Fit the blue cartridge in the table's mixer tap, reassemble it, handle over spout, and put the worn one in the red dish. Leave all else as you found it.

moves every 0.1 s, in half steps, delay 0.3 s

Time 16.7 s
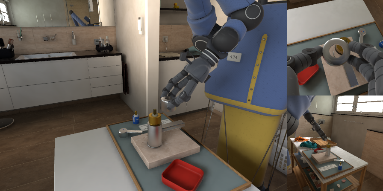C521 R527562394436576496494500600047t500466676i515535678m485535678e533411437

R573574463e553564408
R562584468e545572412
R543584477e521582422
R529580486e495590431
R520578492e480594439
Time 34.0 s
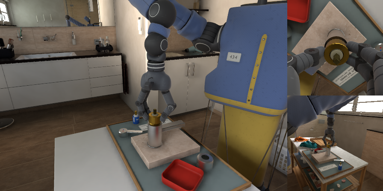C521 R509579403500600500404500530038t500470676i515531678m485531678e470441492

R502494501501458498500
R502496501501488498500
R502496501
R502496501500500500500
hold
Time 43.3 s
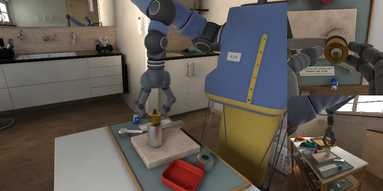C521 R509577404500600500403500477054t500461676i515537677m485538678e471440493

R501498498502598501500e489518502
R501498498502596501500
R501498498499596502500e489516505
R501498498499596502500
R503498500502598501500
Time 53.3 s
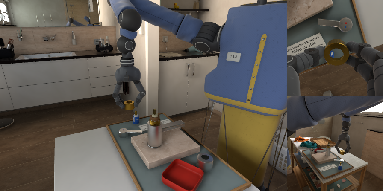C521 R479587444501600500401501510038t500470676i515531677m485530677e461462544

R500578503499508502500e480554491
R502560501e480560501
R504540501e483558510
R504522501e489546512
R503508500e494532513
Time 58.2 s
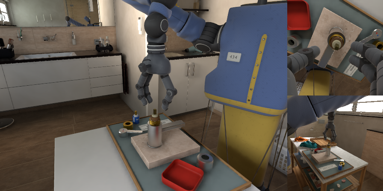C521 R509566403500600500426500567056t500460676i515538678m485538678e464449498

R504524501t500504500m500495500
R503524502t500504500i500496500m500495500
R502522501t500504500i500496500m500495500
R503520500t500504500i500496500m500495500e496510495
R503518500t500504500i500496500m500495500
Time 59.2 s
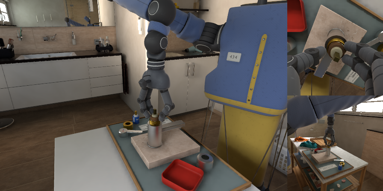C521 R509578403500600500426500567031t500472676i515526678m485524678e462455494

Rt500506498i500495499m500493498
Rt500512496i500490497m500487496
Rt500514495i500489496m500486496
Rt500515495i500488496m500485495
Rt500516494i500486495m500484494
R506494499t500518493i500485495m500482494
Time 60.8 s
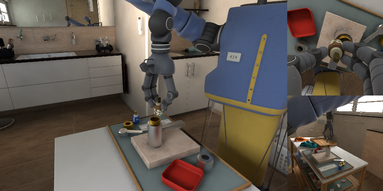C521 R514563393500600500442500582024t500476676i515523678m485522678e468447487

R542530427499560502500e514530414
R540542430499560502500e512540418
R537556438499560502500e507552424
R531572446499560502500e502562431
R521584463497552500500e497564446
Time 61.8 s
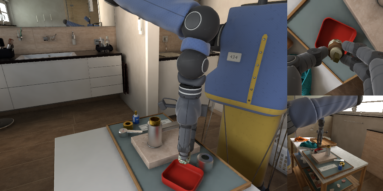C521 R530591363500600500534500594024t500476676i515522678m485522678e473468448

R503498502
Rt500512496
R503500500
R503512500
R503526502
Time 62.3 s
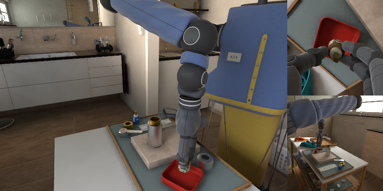C521 R530595363500600500536500593024t500475676i515522678m485522678e472471447

R503534502
R504530501
R503522500
R504518501
R504514501
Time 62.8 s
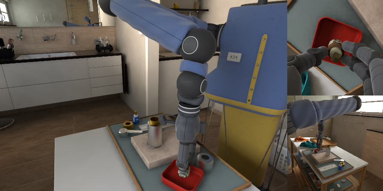C521 R530602364500600500536500593024t500475676i515522678m485522678e472475445

R503510500
hold
hold
hold
Rt500506498i500495498m500494498
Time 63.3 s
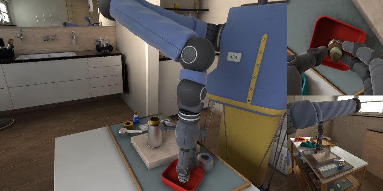C521 R530606364500600500536500593024t500475676i515522678m485522678e471478444

R502496501t500501500i500499500m500499500
Rt500499500i500502500m500502500
Rt500498500i500503500m500503500
R503496500t500497500i500504500m500504500
R503492500t500492500i500509500m500510500
R503472500t500485500i500515500m500516500e503480507
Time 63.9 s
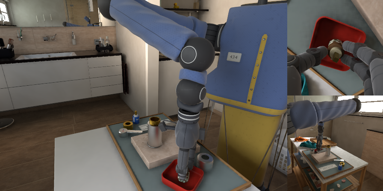C521 R530606364500600500536500593029t500473676i515525678m485524678e471478444

R503446500t500488500i500513500
R502418501500504500500
R500406507500508500500
R490410527500514500500t500499500
R479424551500518500500e487450567
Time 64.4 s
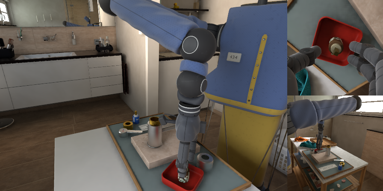C521 R530596364500600500537500593058t500459676i515540678m485540678e472471447

R468442573502522501500e488436582
R462456585502526501500e486444593
R461468593501530498500e474472602
R459478596501532498500
R459484596503532500500
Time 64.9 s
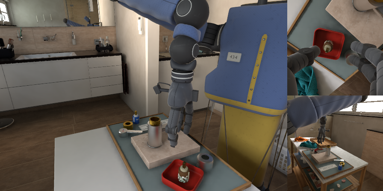C521 R523578378500600499553501585060t500458676i515541678m485541678e469456466

R459488596502532501500
R460490594502534501500e475510608
R459494599503536500500e482506612
R459496596503536500500e496488610
R459500596502536501500e499492612
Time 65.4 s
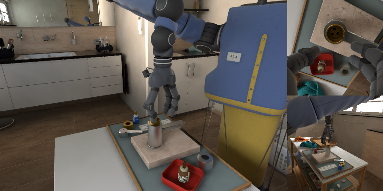C521 R512574404500600499575501566060t500458676i515541678m485541678e461456495

R459502596502536501500e495512614
R459504596502536501500e491532616
R459508596502534501500e494538616
R460514594503532500500e498544614
R460520594503528500500e502552612
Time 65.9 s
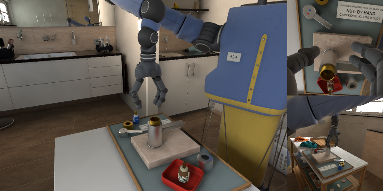C521 R500575429500600499593500537060t500458676i515541678m485541678e460458526

R461526590502526501500e506560609
R465540583502524501500e507564598
R472552574502522501500
R480554549502516501500
R491548526502510501500
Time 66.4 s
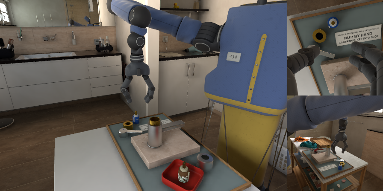C521 R489582454501600499599499512060t500458676i515541678m485541678e461472555

R499528509502506501500
R502508501
R503498500500500503500
R503496500
hold
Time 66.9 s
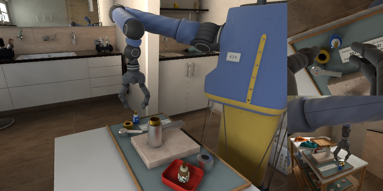C521 R486592461501600500600499503060t500458676i515541678m485541678e460480562

hold
hold
R503496500
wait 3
R504514501500502500500t500505500i500495500m500495500
R504532501500504500500e496514499
R504542501t500505500i500495500m500495500
R503540502500502500500t500505500i500495500m500495500
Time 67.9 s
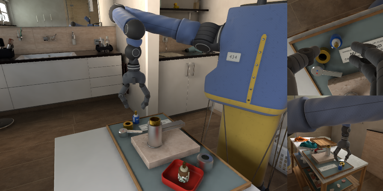C521 R486592461500600500600500503060t500458676i515541678m485541678e460480561

R506536502500502500500t500505500i500495500m500494500
R503532502t500505500i500495500m500494500
R503526500t500505500i500495500m500494500
R503518500t500505500i500495500m500494500
R503508500t500505500i500495500m500494500
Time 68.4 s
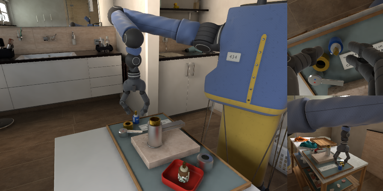C521 R486603461500600500600500500044t500466676i515533678m485532678e458484559

Rt500505500i500495500m500494500
Rt500505500i500495500m500494500
Rt500505500i500495500m500494500
Rt500499500i500499500m500500499
Rt500508497i500495498m500493497
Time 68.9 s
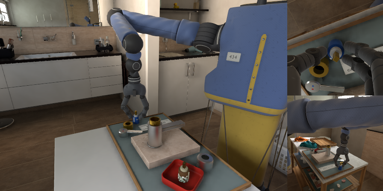C521 R486607461500600500600500500029t500474677i515525678m485524678e458486558

Rt500516494i500489496m500487495
Rt500522491i500484494m500483494
hold
hold
R503470500e506490512
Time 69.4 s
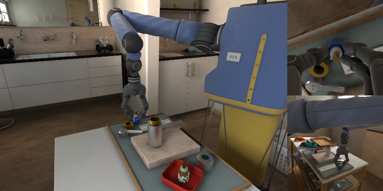C521 R486607461500600500600500500024t500476676i515523678m485522678e458486558

R503440500500496500500e512476521
R505410493500480500500e515466520
R508398486500458500500e515460510
R515396469500432500500e512446484
R520406451500412500500e506438460
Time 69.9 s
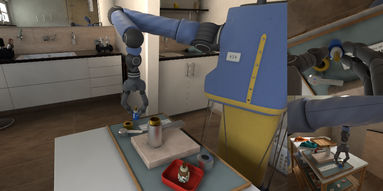C521 R486596461500600500600500506024t500476676i515523678m485522678e460481561

R526422435500400500500e503436441
R529440428501398498500e499444428
R532454424501398498500e498452420
R532464424500396500500e501456420
R533472423498396499500e502462418
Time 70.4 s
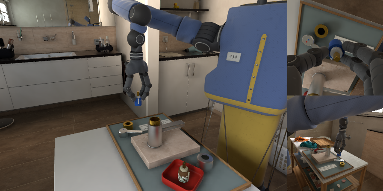C521 R491574448500600500567500575024t500476676i515523678m485522678e461464548

R534478421498396499500e502466418
R536482415498396499500e504468412
R538486409498398499500e508472405
R539492407498404499500e511476402
R540494406498412499500e512480403
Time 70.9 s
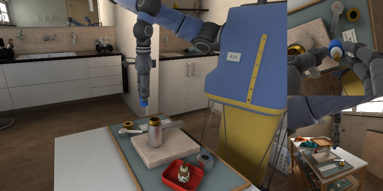C521 R500568426500600501478499597024t500476676i515523678m485522678e462452523

R533496418498432499500e512486418
R526498440498454499500e510492441
R515496469498478499500
R507496490
hold
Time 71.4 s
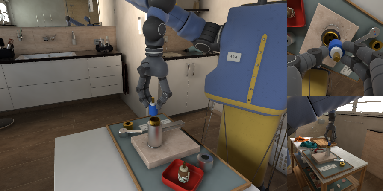C521 R508567404500600501420499560024t500476676i515523678m485522678e467445498

hold
R502504501499506502500
R502510501499512502500
R502516501500510500500
R502518501
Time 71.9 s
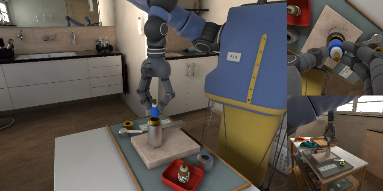C521 R509567403500600500419500559024t500476676i515523678m485522678e466446497

R503518500
R504518501
R504516501
R502514501
R502512501
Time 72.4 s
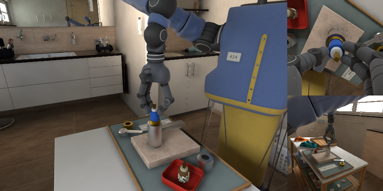C521 R509573403500600500422500563024t500476676i515523678m485522678e465449496

R502512501
R503510500
R503510500
hold
hold
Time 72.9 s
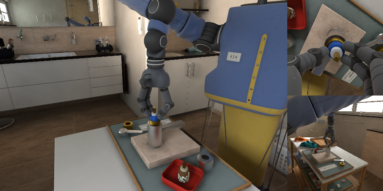C521 R508577403500600500422500563024t500476676i515523678m485522678e464451494

Rt500515495i500488496m500488496
R503498500t500505499i500496499m500496499
Rt500499500i500501500m500501500
Rt500498500i500502500m500502500
Rt500497499i500503500m500503500
R503492500t500497500i500504500m500504500
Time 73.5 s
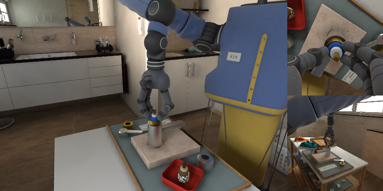C521 R509577403500600500422500563025t500475676i515523678m485522678e464452494

R503468500t500488500i500513500m500515500e508482513
R502442501t500480500i500520500m500521500e514470522
R501426506t500481500i500519500m500520500e514466532
R492428514i500512500m500512500e512470542
R475448536
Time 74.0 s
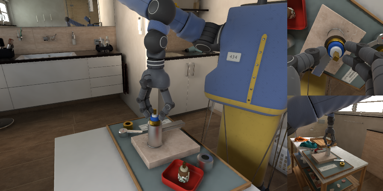C521 R508574403500600500422500563044t500466676i515533678m485532678e465448496

R457472560500498500500
R445494581
R440506588e487528606
R442518589502498501500e488534600
R443526584e488542597
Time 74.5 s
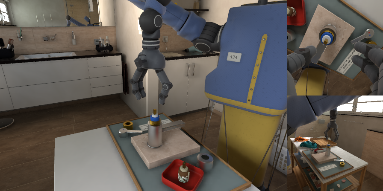C521 R501561413500600499421501562074t500451676i515548678m485548678e465446516

R446542579502498501500e486554588
R450556575502496501500e486560578
R457574565e485564563
R466584552502498501500e485562546
R479594537e482560529
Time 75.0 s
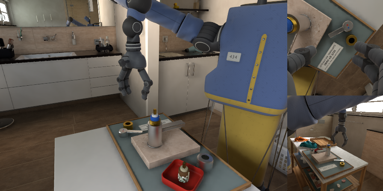C521 R485569435501600499420501561075t500451676i515548678m485548678e462458540

R488594524e482556512
R494582513e483546500
R499562504499498502500e488534496
R502532501
R504508501
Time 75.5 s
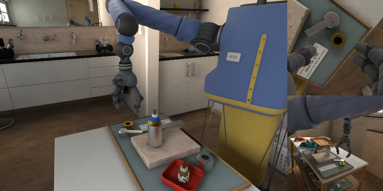C521 R478593446501600500420500559075t500451676i515548678m485548678e458472546

hold
hold
R503512500t500504500i500496500m500496500
R503526500t500505500i500495500m500495500
R503532500t500505500i500495500m500495500e490536497
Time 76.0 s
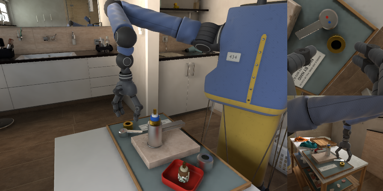C521 R477599447500600500419500559075t500451676i515548678m485548678e457474545

R503532500t500505500i500495500m500495500e488548504
R502532501t500505500i500495500m500495500e489544505
R502530501t500505500i500495500m500495500
R503526500t500504500i500495500m500495500
R503522500t500504500i500495500m500495500
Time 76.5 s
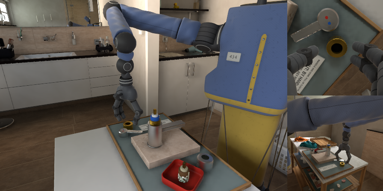C521 R478607446500600500419500559063t500457676i515542678m485542678e454481544

R503512500t500504500i500495500m500495500
Rt500504500i500495500m500495500
Rt500504500i500495500m500495500
Rt500504500i500495500m500495500
Rt500504500i500495500m500495500
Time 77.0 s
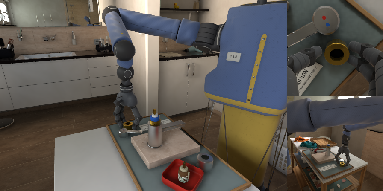C521 R477613446500600500419500559049t500463676i515535678m485535678e454484543

Rt500499500i500499500m500499500
Rt500512497i500491498m500491498
Rt500525491i500482494m500482494
Rt500534486i500475491m500475491
Rt500532487i500475491m500475491
R502492501t500532487i500474491m500473491
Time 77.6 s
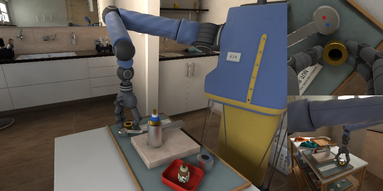C521 R477613446500600500419500559040t500467676i515530678m485530678e454484543

R502472501
R503444500
R505418496500492500500e514464515
R507400493500482500500e517452514
R512394486502474501500e515450506
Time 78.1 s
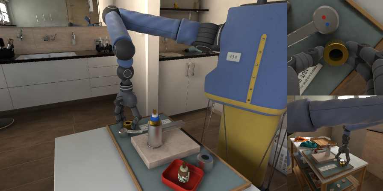C521 R477609447500600500419500559038t500469675i515529678m485529678e454482545

R518396478502470501500e515450493
R524406466501466498500e513448478
R530414458501464498500
R536424449501462498500
R541436446500462500500
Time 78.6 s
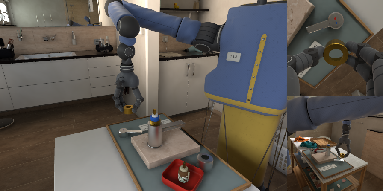C521 R480584443500600499409500542038t500469675i515529678m485529678e459468544

R546448439500464500500e508454437
R551458435500464500500e509456428
R556466427500464500500e511460419
R560474422500464500500e511468412
R561482418500468500500e510472409
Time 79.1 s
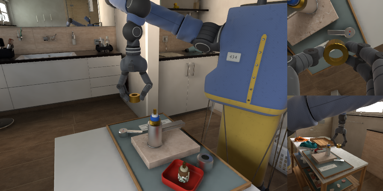C521 R490567429500600500400500509038t500469675i515529678m485529678e461454528

R558490421500472497500e512480410
R551494435498478499500
R539496452498486499500
R523498475498494499500
R509498491
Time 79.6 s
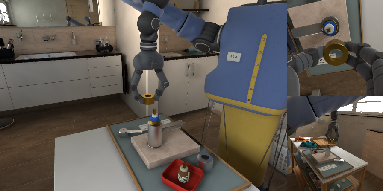C521 R505563408500600501402500479038t500469675i515529678m485529678e466446503

hold
hold
hold
hold
R503514500
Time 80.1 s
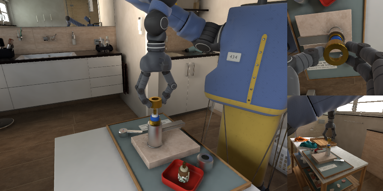C521 R509563404500600500403500475038t500469675i515529678m485529678e466446499

R500530500
R500540500
R503538500
R504534501e493518490
R503528500
R503524500
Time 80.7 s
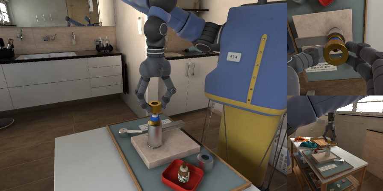C521 R508569404501600500403501475038t500469675i515529678m485529678e464451497

R503520500
R503516500
R503514500
R503508500
hold
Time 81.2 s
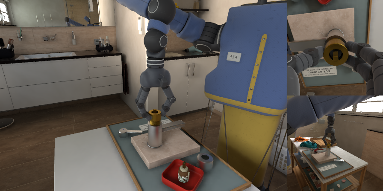C521 R508577403500600500403500475038t500469675i515529678m485529678e462454495

hold
R500502500500540500500
R500502500500580500500e494518501
R500502500500598500500
R500502500500600500500e492516504
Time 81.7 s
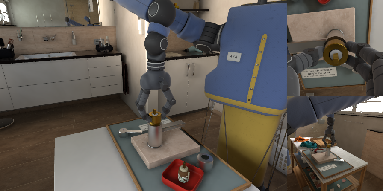C521 R508578403500600500403500478038t500469676i515529677m485529678e462455494

R500502500500600500500
R500502500500600500500
R500502500500600500500e492518504
R499502502500600500500
R499502502500600500500
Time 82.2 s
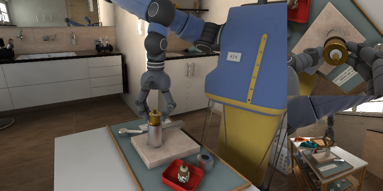C521 R508578403500600500420500560038t500469676i515529677m485529678e460458495

R499502502500600500500e494516505
R500502503502600501500
R500500503502600501500
R500500503500600500500e493518507
R500500503500600500500
